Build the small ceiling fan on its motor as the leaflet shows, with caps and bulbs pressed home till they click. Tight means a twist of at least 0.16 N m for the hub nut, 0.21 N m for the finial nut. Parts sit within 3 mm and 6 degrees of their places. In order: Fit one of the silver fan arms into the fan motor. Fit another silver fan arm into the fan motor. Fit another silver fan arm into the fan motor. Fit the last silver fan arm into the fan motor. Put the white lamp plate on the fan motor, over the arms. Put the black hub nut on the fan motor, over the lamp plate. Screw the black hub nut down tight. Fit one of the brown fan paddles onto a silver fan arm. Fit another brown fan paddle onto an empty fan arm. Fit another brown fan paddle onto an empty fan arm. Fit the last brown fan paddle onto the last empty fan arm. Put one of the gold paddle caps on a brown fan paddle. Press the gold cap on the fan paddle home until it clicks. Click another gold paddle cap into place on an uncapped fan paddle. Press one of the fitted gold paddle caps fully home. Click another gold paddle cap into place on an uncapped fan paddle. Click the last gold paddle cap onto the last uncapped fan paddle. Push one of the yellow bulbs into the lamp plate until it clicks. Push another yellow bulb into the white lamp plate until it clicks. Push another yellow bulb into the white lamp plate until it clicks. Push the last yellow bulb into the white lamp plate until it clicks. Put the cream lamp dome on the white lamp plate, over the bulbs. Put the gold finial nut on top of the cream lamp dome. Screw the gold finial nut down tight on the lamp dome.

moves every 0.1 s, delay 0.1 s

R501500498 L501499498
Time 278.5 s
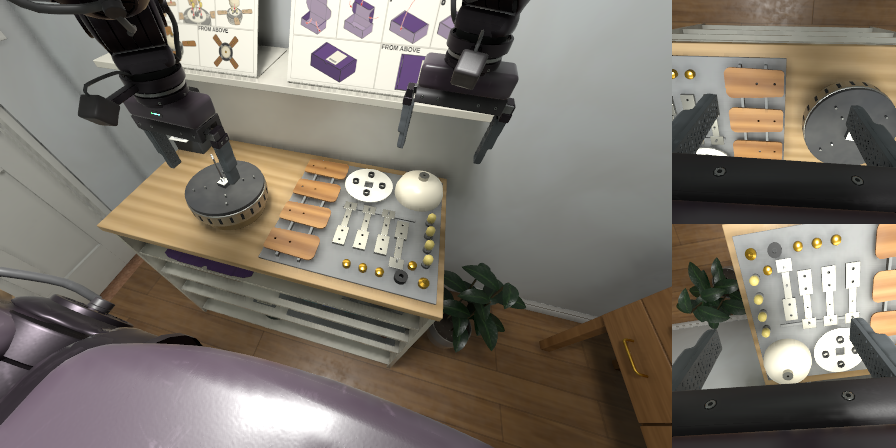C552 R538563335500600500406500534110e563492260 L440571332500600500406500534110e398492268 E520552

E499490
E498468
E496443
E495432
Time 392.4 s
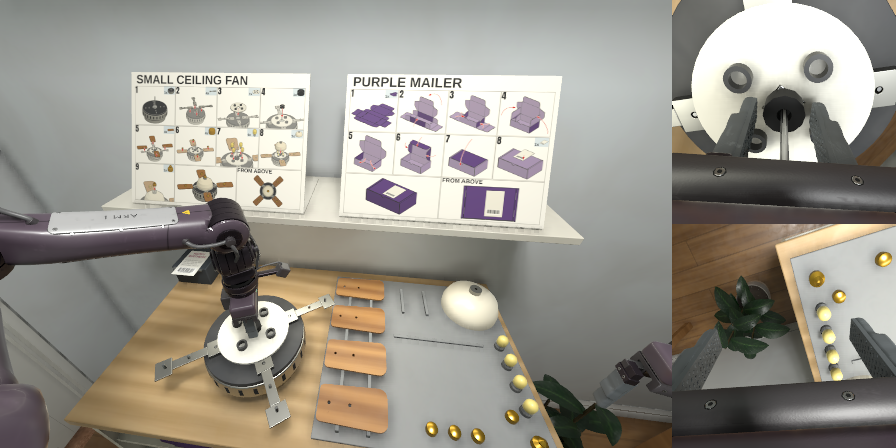C534 R611611285500600500405500532110e620526213 L447634338500600499535499406045e392541297 E519534

L500499499501445500500e501501501
L500500499501445500500
L500499499500445500500
L499499499500445500500
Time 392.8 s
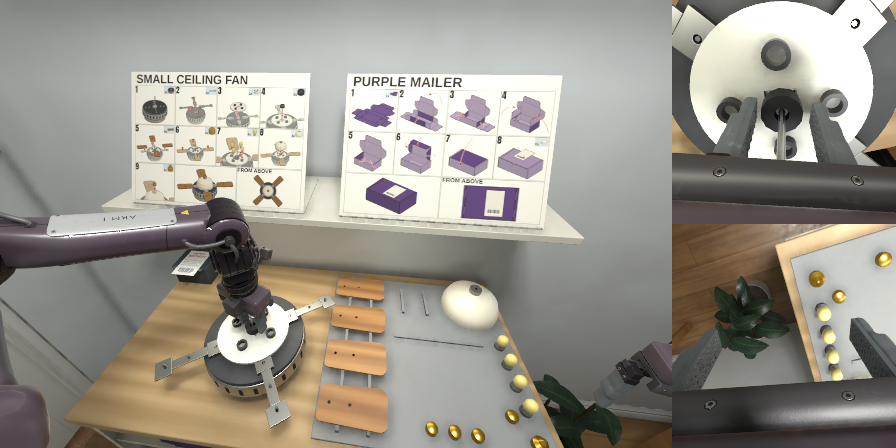C534 R611610285500600500405500532110e620526213 L447634338500600500593500464045e391543296 E519534

L499499499500445500500e502501502
L500500498500445500500
L500499499500445500500
L500499499500445500500
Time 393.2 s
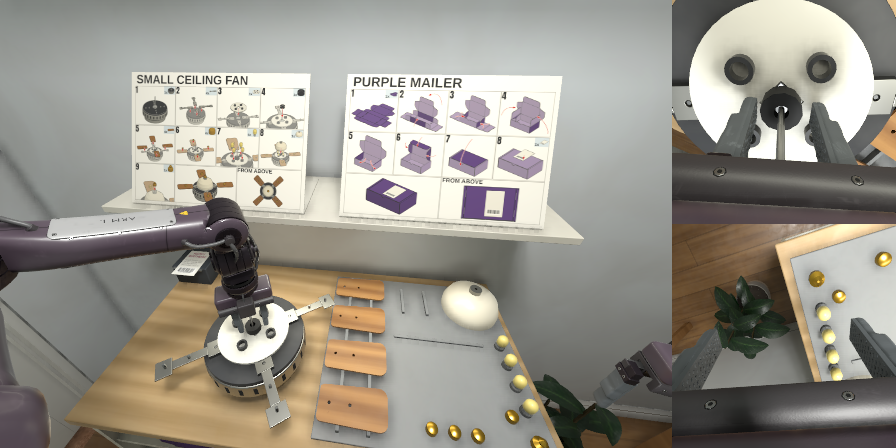C534 R611610285500600500405500532110e620526213 L447634338500600500589500545045e391544296 E519534

L500500499501445500500e501500501
L499500499500445500500
L499499499500445500500
L500499499500445500500
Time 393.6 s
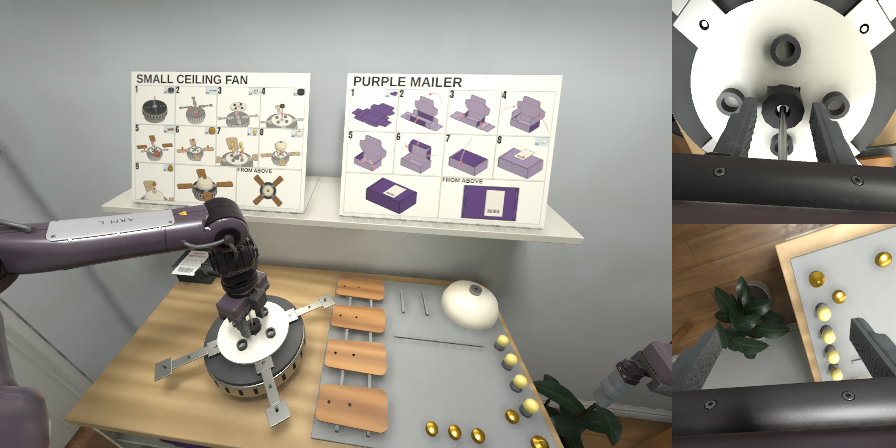C534 R611610285500600500405500532110e620526213 L447634338500600500525500597045e390545296 E519534

L500500499500445500500
L499499499500445500500e502500502
L499499499500445500500
L500499499500445500500
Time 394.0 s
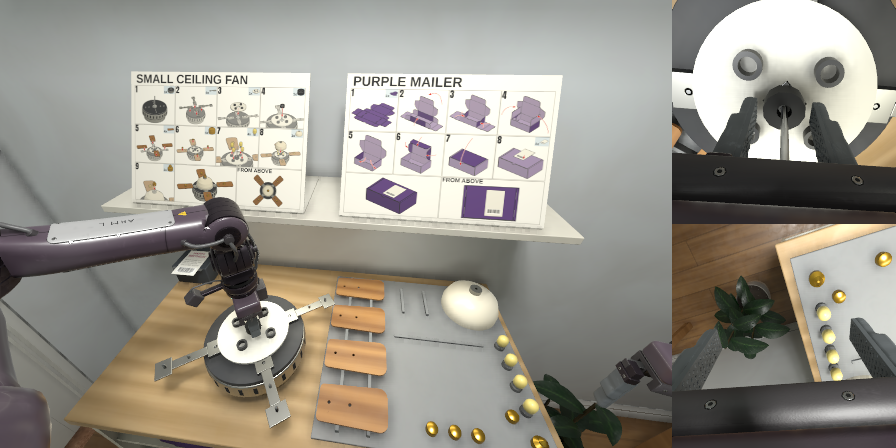C534 R611610285500600500405500532110e620526213 L447634338500600500445500583045e390547296 E519534

L500500499500445500500e503499503
L500500499500445500500e502494502
L500499499500445500500
L500499499500446500500e500500501
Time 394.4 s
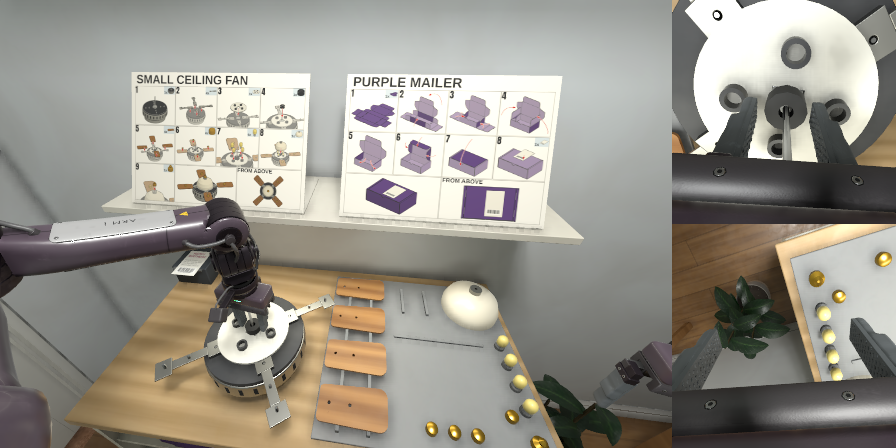C534 R611610285500600500405500532110e620526213 L447634338500600500401500514045e390546296 E519534

L499499499501460500500
L500499499501482500500
hold
hold
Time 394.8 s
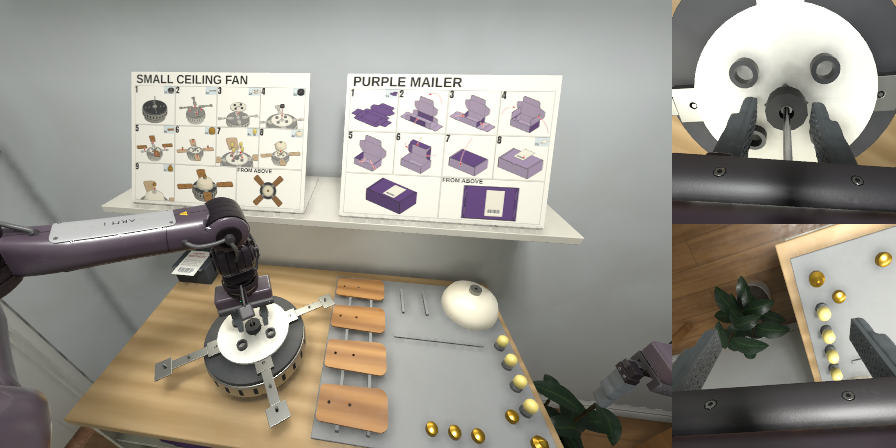C534 R611610285500600500405500532110e620526213 L447634338499600500406500467045e390547296 E519534

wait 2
L499500499
hold
L499501499
L499500499
hold
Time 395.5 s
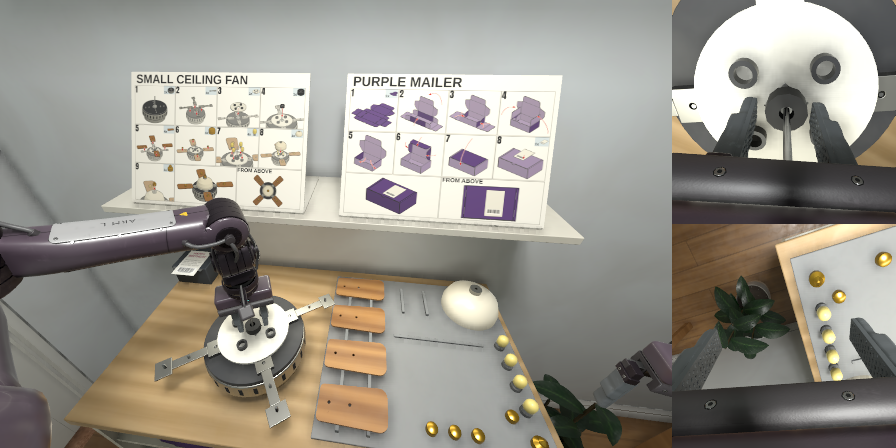C534 R611610285500600500405500532110e620526213 L447635338499600500405500468045e390547296 E519534

hold
L500499499500500500495
hold
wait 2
L499500499500500500495
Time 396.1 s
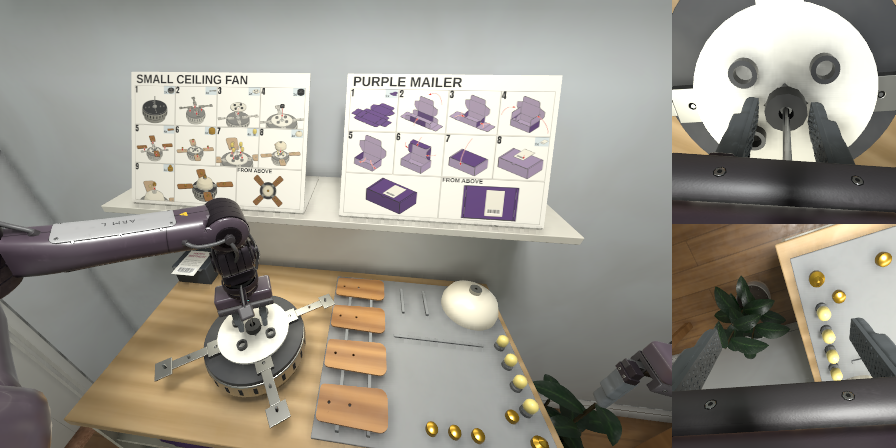C534 R611610285500600500405500532110e620526213 L447634338499600500405499467040e390547296 E519534

hold
L501500499500500499495
hold
L501500499500505500495
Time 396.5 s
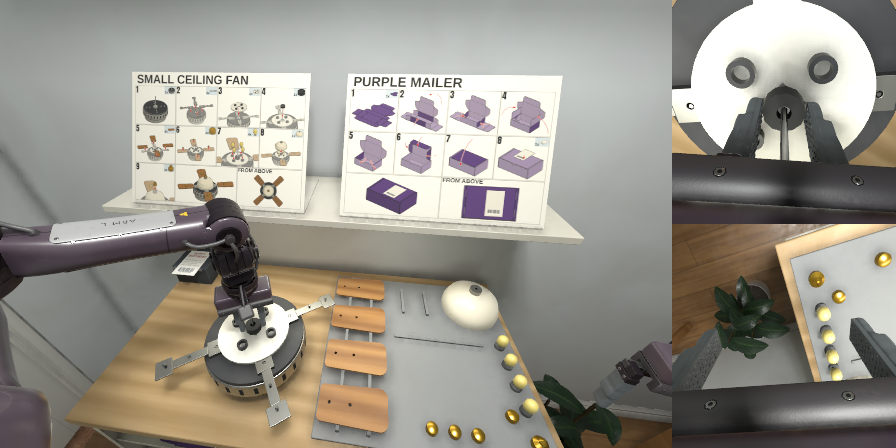C534 R611610285500600500405500532110e620526213 L447635338499600500405499467035e390547296 E519534

L501500499500524500500
L501500499500543499500e502496501
L501499499500551500500
L501499499500552500500
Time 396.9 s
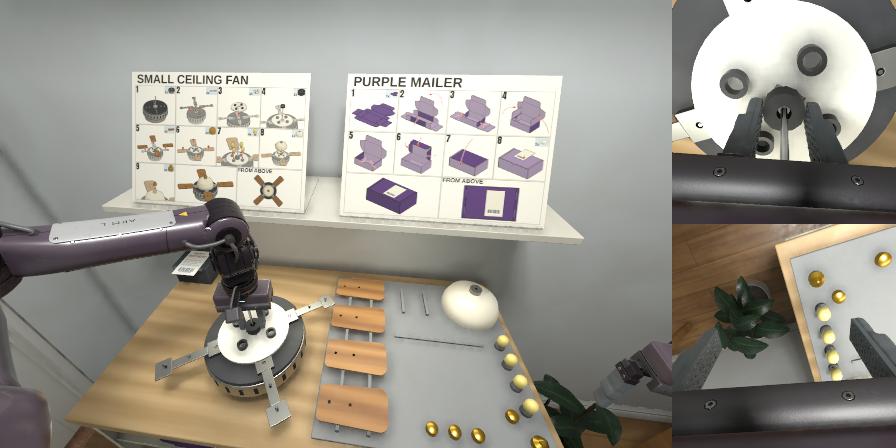C534 R611610285500600500405500532110e620526213 L447634338500600500400500501035e390546296 E519534

L501499499500551499500
L501499499500552500500e502497502
L501499499500552500500
L501499499500552499500
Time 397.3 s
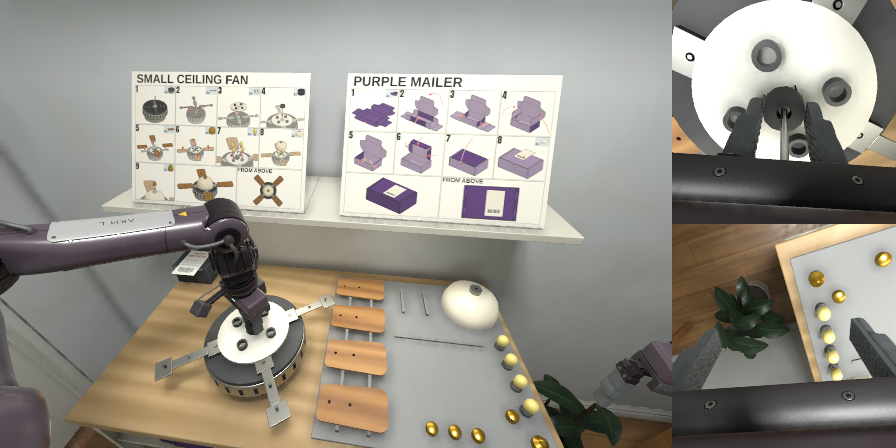C534 R611610285500600500405500532110e620526213 L447635338500600500430499572035e390545296 E519534

L501499499500551499500e502495501
L501499499500551500500
L501499500500552500500
L501499500500552500500
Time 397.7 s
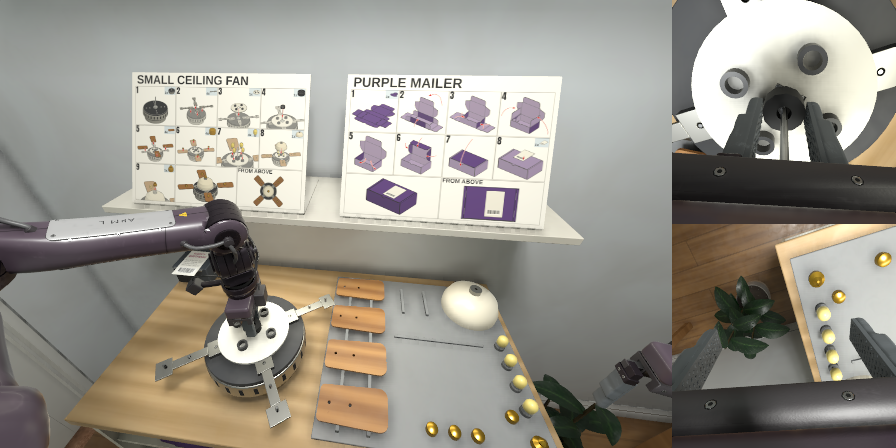C534 R611611285500600500405500532110e620526213 L447635338500600500502500600035e391544296 E519534

L501499500500551500500e503495502
L501499500500551500500
L501499500500552500500
L501499500500552500500e503493502
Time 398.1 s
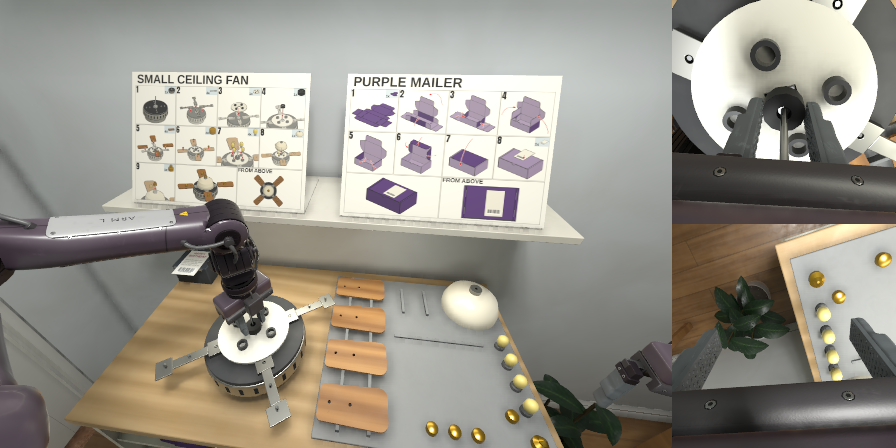C534 R611610285500600500405500532110e620526213 L447635338500600500572500569035e391543296 E519534

L501499500500551500500
L501499500500551500500
L501499500500552500500
L501498500500552500500e503494502
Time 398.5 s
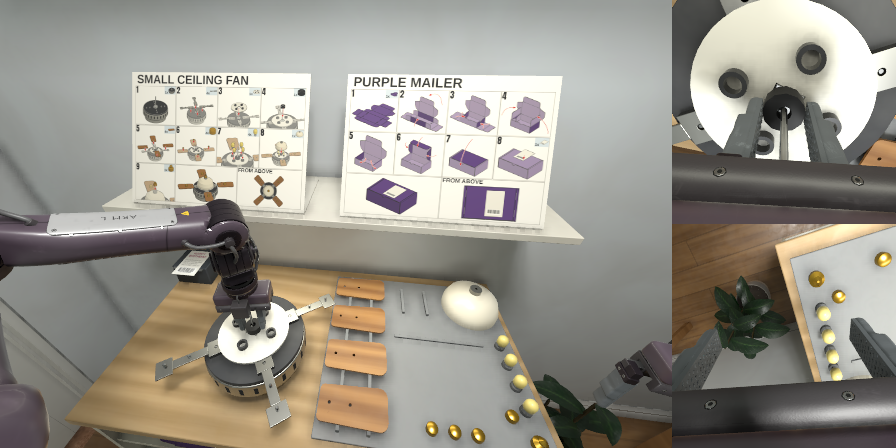C534 R612610285500600500405500532110e620526213 L447635338500600499600500507035e392541297 E519534

L501498500501552499500
L501498500501551499500
L501498500500551500500
L501498500500552500500
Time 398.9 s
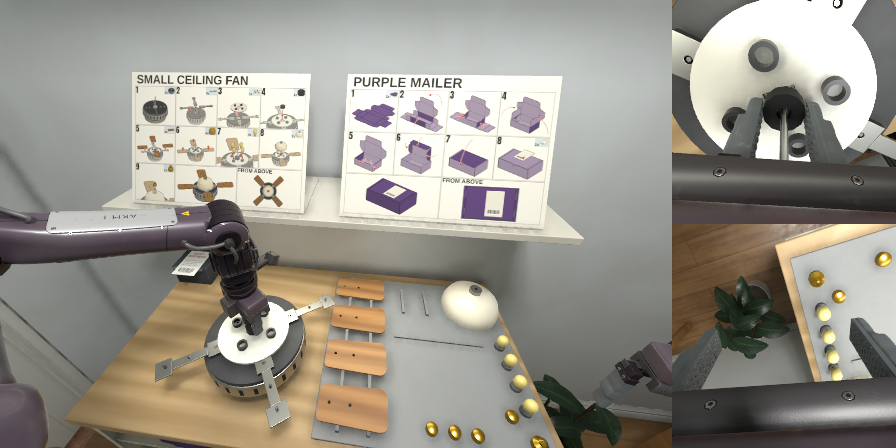C534 R611610285500600500405500532110e620526213 L447635338500600500568500427035e392540296 E519534

L501498500500552499500
L501498500500551499500
L501498500500551499500
L501498500500552500500
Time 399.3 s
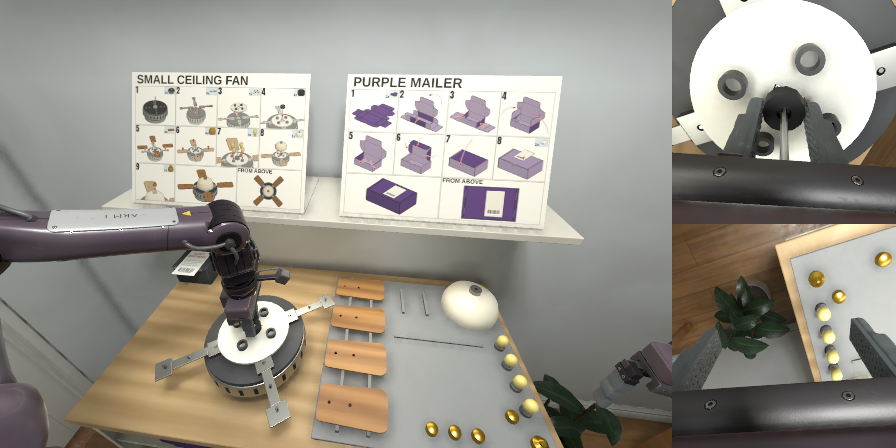C534 R611610285500600500405500532110e620526213 L447635338499600500496500400035e392539297 E519534

L501498500500552500500
L501498499500547500500e503493501
L501498499500527500500
L501498499500509500500
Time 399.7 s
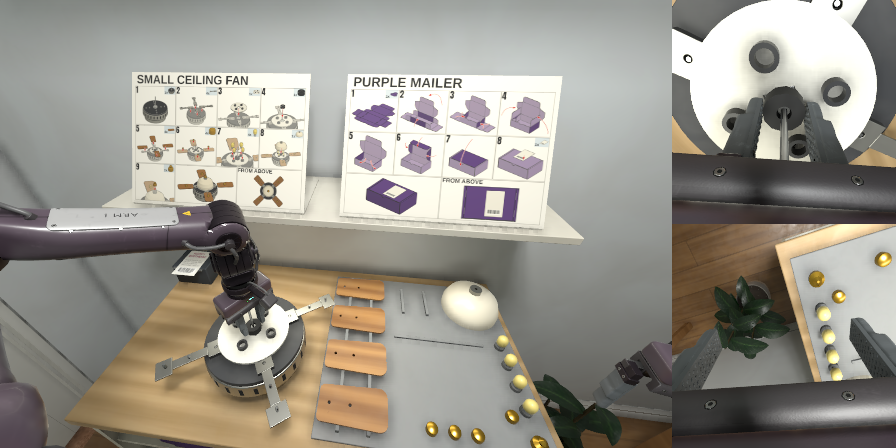C534 R611610285500600500405500532110e620526213 L447635338499600500428500430035e393538296 E519534

hold
hold
L501498499500499500510
hold
hold
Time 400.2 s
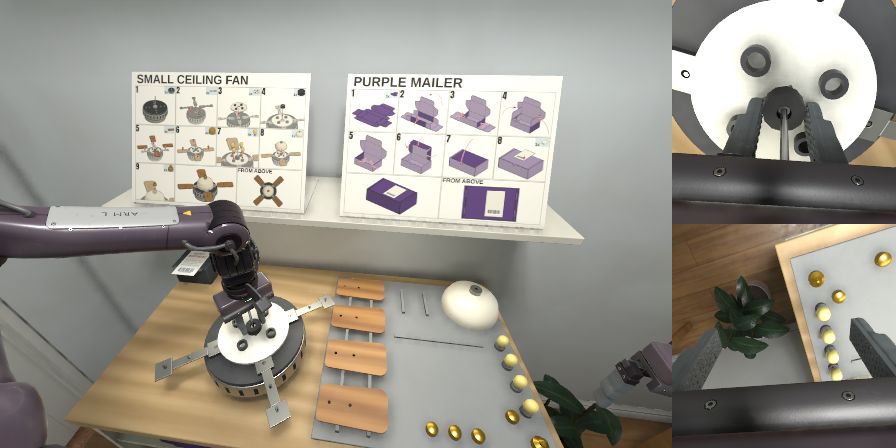C534 R611610285500600500405500532110e620526213 L447635338499600500423499436035e393537296 E519534

hold
L500499499500500500500
hold
L499500499500494500500
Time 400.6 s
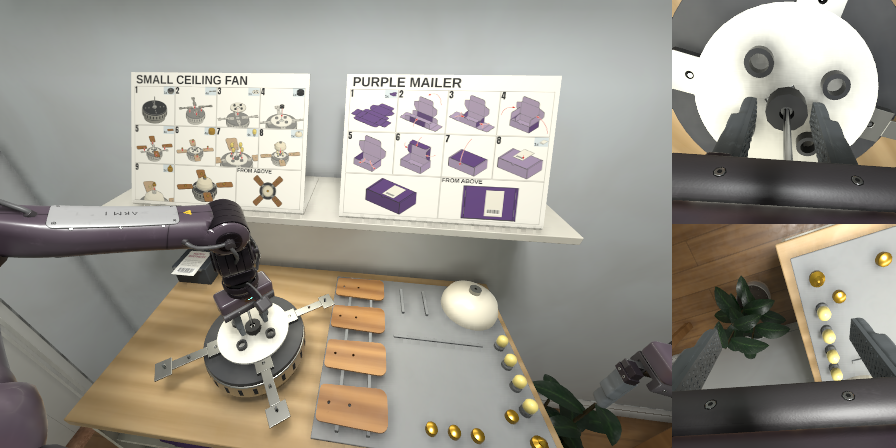C534 R611610285500600500405500532110e620526213 L447635338499600500423500436045e393537297 E519534

L499500498500474500500
L499500498500454500500
L499499499500446500500
L499499499500445500500e500502501
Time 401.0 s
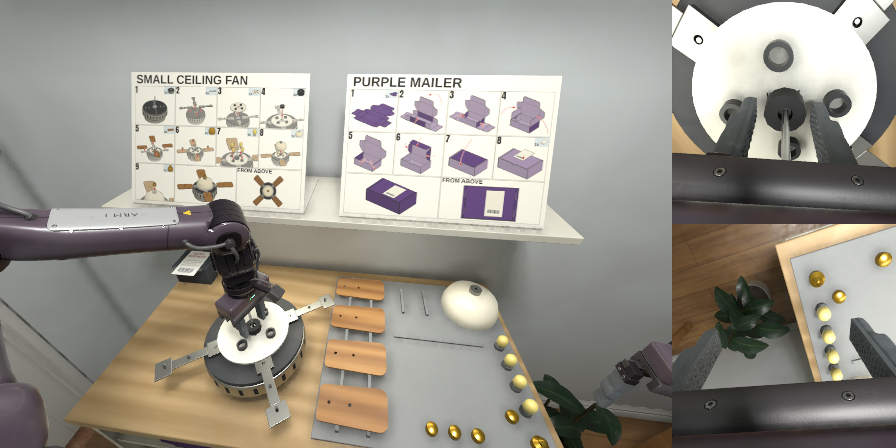C534 R611610285500600500405500532110e620526213 L447635338499600500462499408045e392539297 E519534

L500499499500445500500
L500499499500445500500
L499500499501445500500
L500500499501445500500e500502501
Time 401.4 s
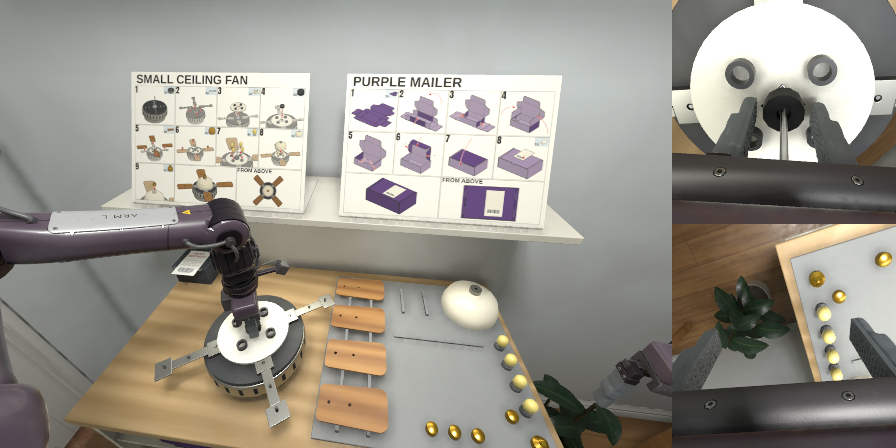C534 R611610285500600500405500532110e620526213 L447635338500600499544499410045e392541297 E519534

L500499499500445500500
L500498499500445500500
L499500499500445500500e500503501
L500500499500445500500
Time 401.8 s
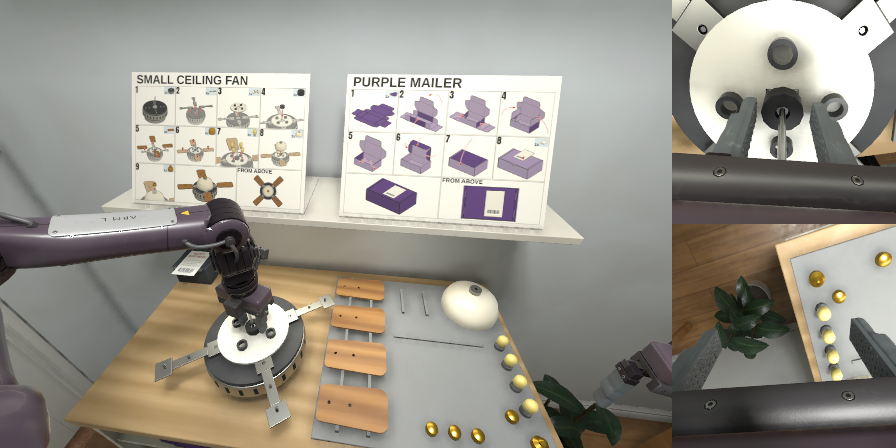C534 R611611285500600500405500532110e620526213 L447635338500600499596500473045e391543296 E519534

L500499499501445500500
L499499499500444500500e501501501
L499499499500445500500
L500499499500445500500
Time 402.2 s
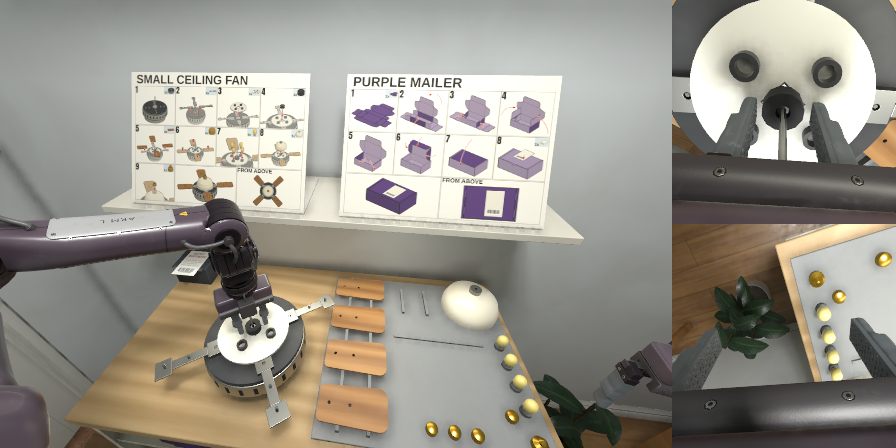C534 R611611285500600500405500532110e620526213 L447635338500600499589500545045e390544296 E519534

L500500498500445500500
L500500499500445500500e502500502
L500499500500444500500
L500499500500450500500
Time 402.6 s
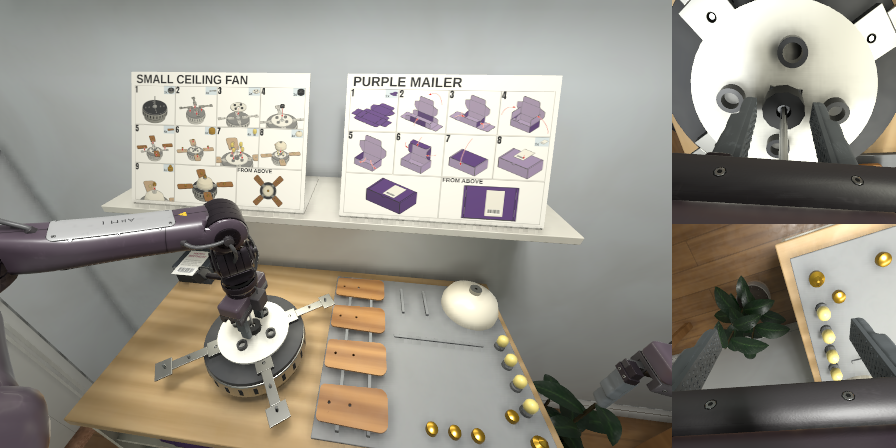C534 R611610285500600500405500532110e620526213 L447635338500600500515500599045e390545296 E519534

L499500499500471500500
L499500498500491500500
L500499499
L500499499500500500500
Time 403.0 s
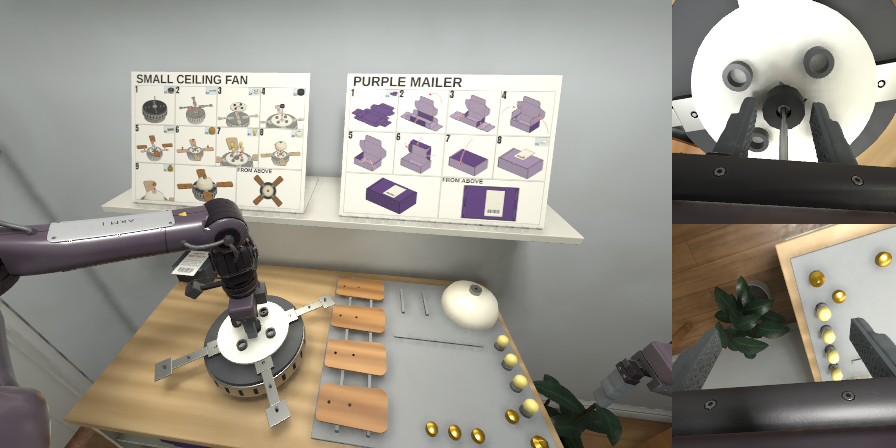C534 R611610285500600500405500532110e620526213 L447635338500600500479500598045e390546296 E519534

hold
L500499499500500500495
hold
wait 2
L499499499501500500495
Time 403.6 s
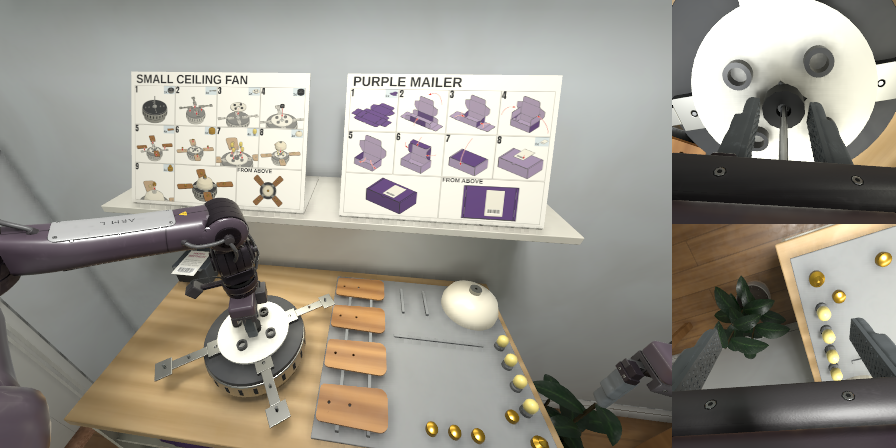C534 R611610285500600500405500532110e620526213 L447634338500600500478500598040e390546296 E519534

hold
L500500499500500500495
L500500499
L500500499500500500495
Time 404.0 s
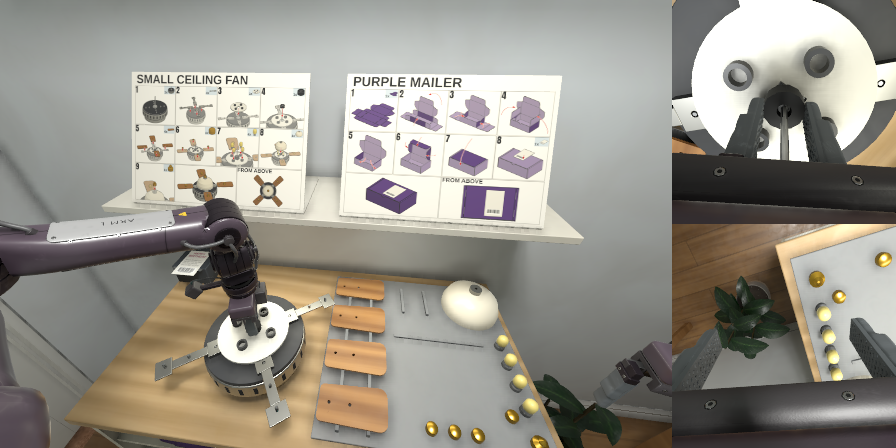C534 R611610285500600500405500532110e620526213 L447634338500600500478500598033e390546296 E519534

hold
L500500499500505500495
L500500499500523500500
L500500499500541500500
L500500499500548500500e503495502
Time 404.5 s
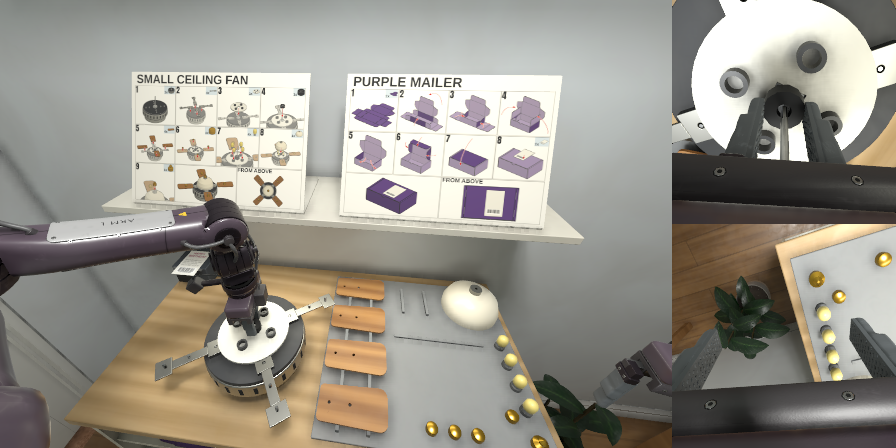C534 R611610285500600500405500532110e620526213 L447634338500600500502500600033e390546296 E519534

L500500500500549500500
L500500500500549500500
L500499500500549500500
L500499500500549500500e504495503
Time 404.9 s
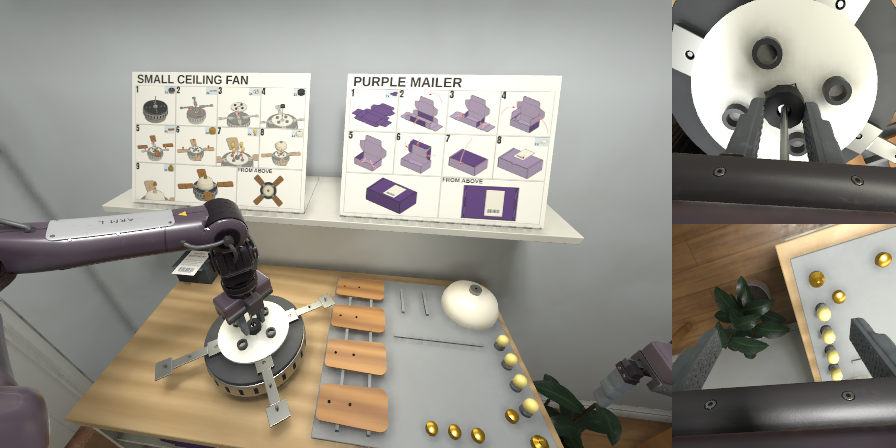C534 R611610285500600500405500532110e620526213 L447634338500600500570500572033e390545296 E519534

L500499501500549500500
L500499501500549500500
L500499501501549500500
L501499501501549500500e503495502
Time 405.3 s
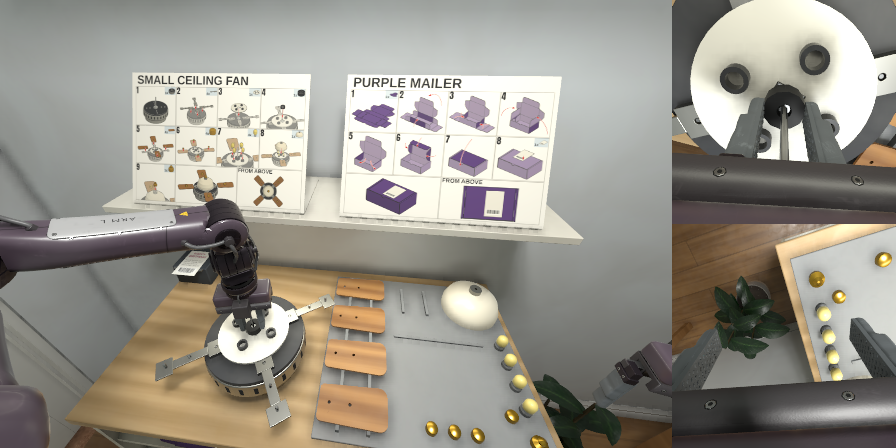C534 R611611285500600500405500532110e620526213 L447635338500600499600500505033e391544296 E519534

L501499501501549500500
L501499501501549500500
L501499501501547500500e504493502
L502499501501539500500
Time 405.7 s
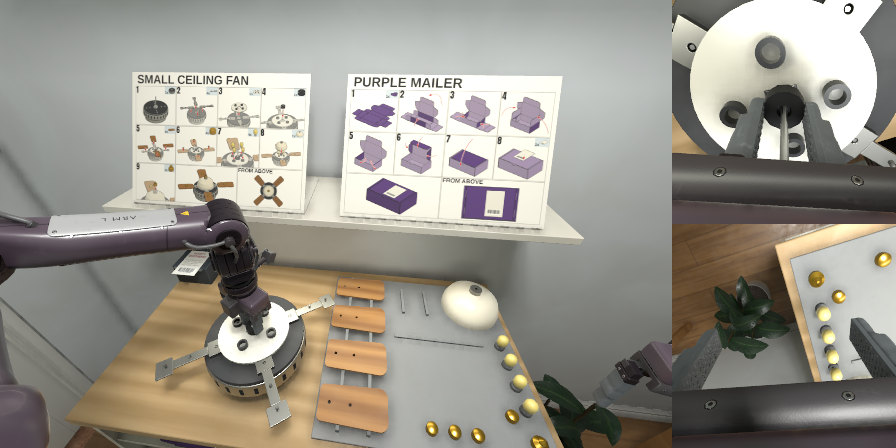C534 R612610285500600500405500532110e620526213 L447635338500600499577500436033e391542297 E519534

L502499501500531500500
L502499500500527499500
L502499500501526499500
L502499500501526499500
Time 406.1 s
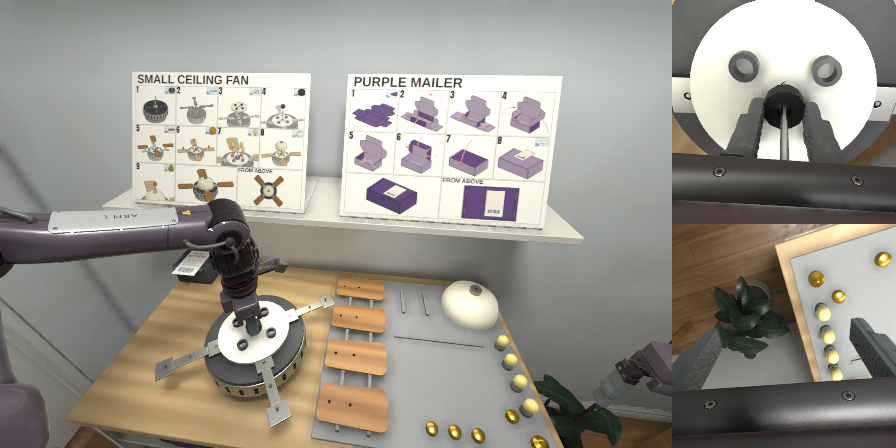C534 R612610285500600500405500532110e620526213 L447635338499600499539500408033e392540297 E519534

L502499500500527499500
L500499499500499500505
hold
hold
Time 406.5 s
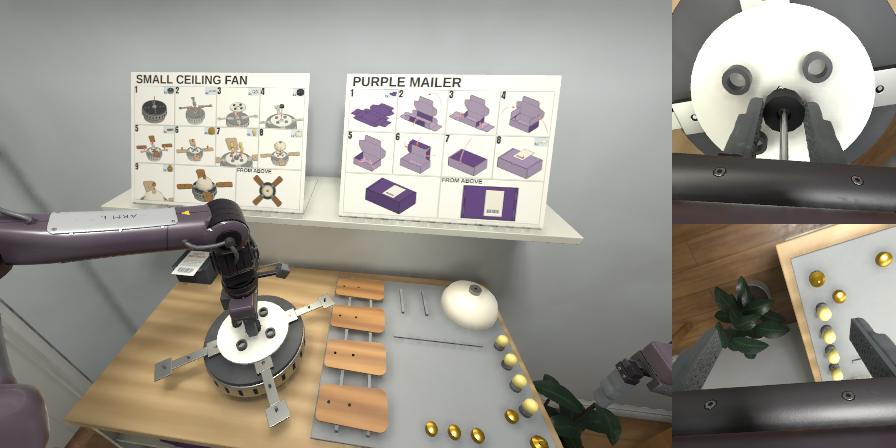C534 R611610285500600500405500532110e620526213 L447635338500600500526500403034e391541296 E519534

L499499499500500500505
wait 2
L499499499500506500500
L499499499500514500500
L499499499500519500500
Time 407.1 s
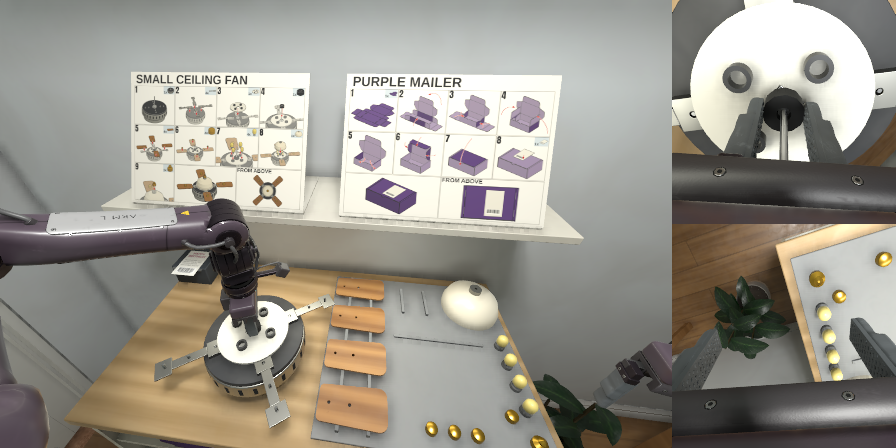C534 R611610285500600500405500532110e620526213 L447635338500600499524500403034e391541296 E519534

L499499499500521500500
L500499499501521500500e504495502
L500499499501521500505
L500499499500521500500
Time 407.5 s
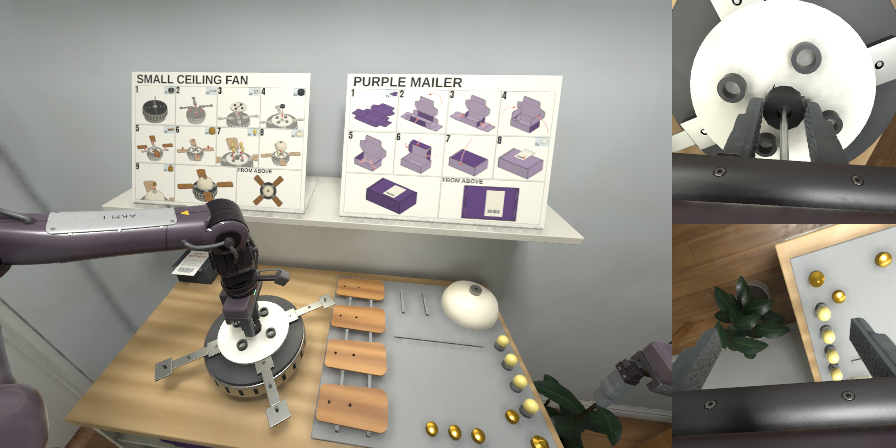C534 R611610285500600500405500532110e620526213 L447635338500600500496500400035e392540296 E519534

L500499499500520500500
L499500499500514500505
L499500499500506500505
L499500499500501500505
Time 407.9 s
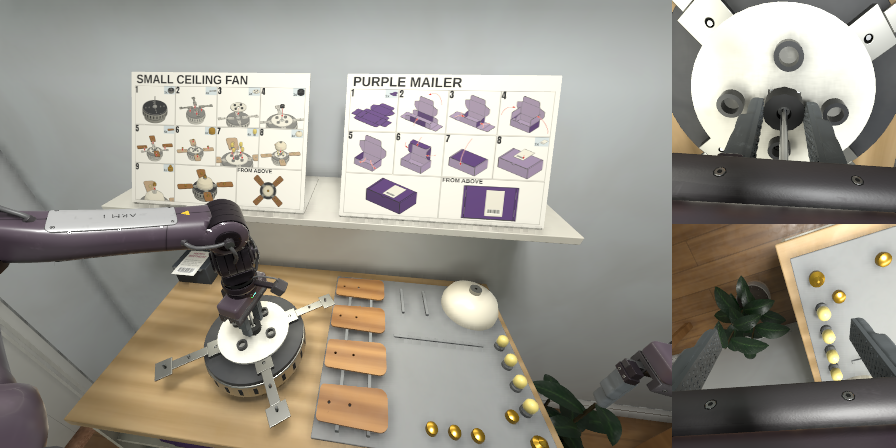C534 R611610285500600500405500532110e620526213 L447635338500600500468500405034e392539296 E519534

L500500499500499500505
hold
hold
L499500499500499500505
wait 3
L500500499500499500540
L500500499500499500540
L500500499500499500540
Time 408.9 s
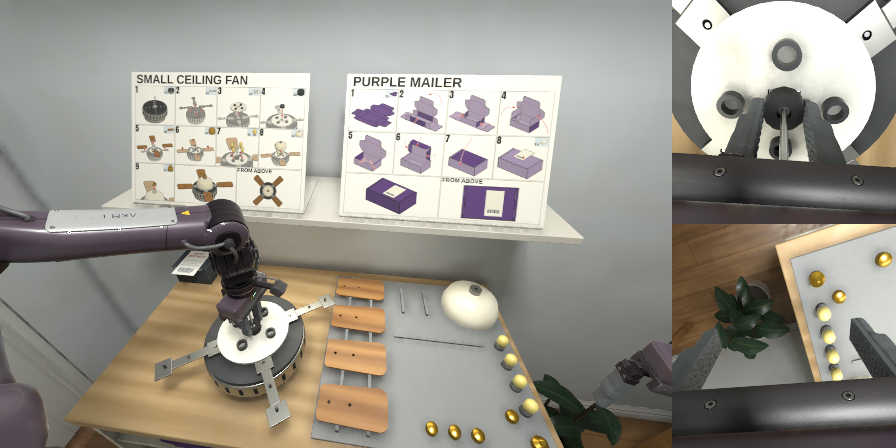C534 R611610285500600500405500532110e620526213 L447635338499600500467500406033e392539296 E519534

L500500499500499500540
L499499499500499500540
L499499499500500500540
L500499499500500500532
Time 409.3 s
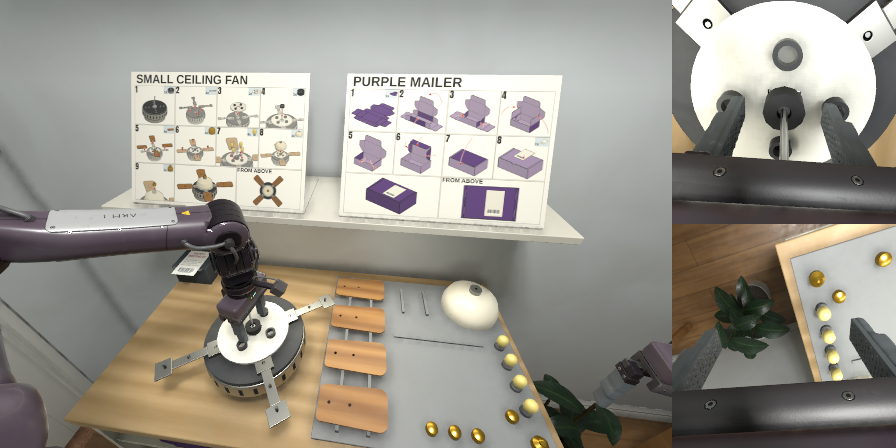C534 R611610285500600500405500532110e620526213 L447635338499600500468500405071e392539296 E519534

hold
hold
hold
L499498499
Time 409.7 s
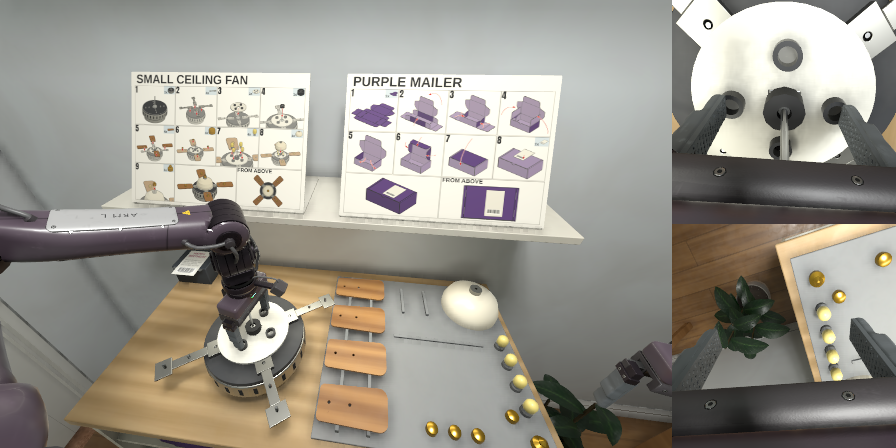C534 R611610285500600500405500532110e620526213 L447635338499600500468500405097e392539296 E519534

L499493499
L500488499501500499500
L503485498500500498500
L507485497499499497500
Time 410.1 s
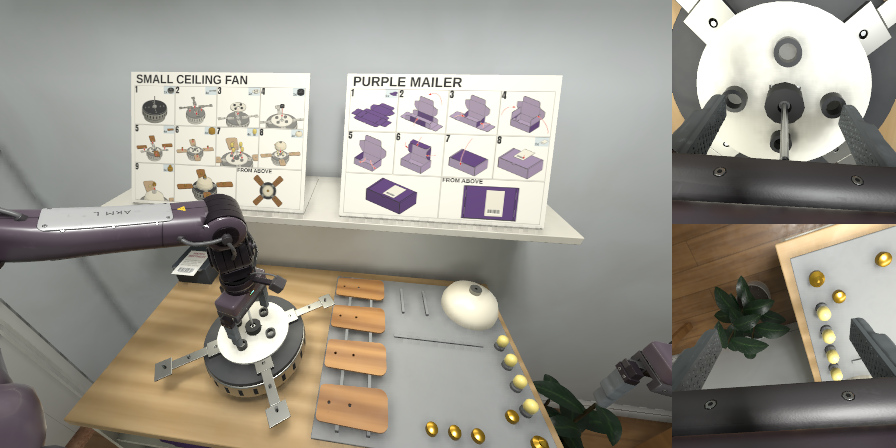C534 R611610285500600500405500532110e620526213 L447631338500600500468500405097e391539295 E519534

L510485497498499495500
L514485496498499493500
L521481495497498490500
L529475493496497487500
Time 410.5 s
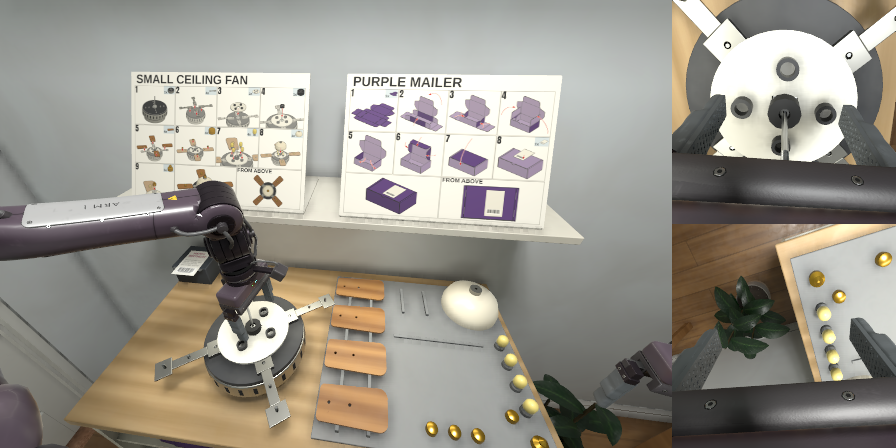C534 R611610285500600500405500532110e620526213 L453624337509600497469500405097e390539294 E519534

L538465491495494482500e497498495
L544459490494493478500e495500493
L544459490494494478500e493503493
L538465491495495481500
